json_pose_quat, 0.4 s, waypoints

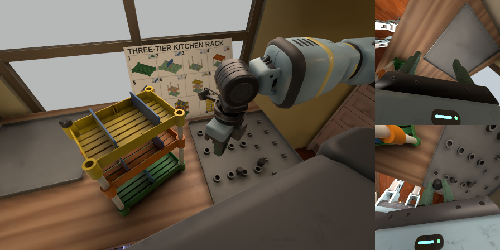R 334 -237 158, 0 0 -100, 45 -89 0, 22. L 520 339 273, 0 0 -100, 95 30 0, 80. Base. Camera 107 -33 545, 64 -29 -71, -41 -91 0
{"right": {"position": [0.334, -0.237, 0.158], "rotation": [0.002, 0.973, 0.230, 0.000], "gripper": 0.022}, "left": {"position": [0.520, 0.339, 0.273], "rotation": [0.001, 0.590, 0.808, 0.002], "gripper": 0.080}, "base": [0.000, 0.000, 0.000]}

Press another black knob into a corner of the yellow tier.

{"right": {"position": [0.336, -0.129, 0.267], "rotation": [0.001, 0.973, 0.230, -0.001], "gripper": 0.001}, "left": {"position": [0.520, 0.339, 0.274]}}
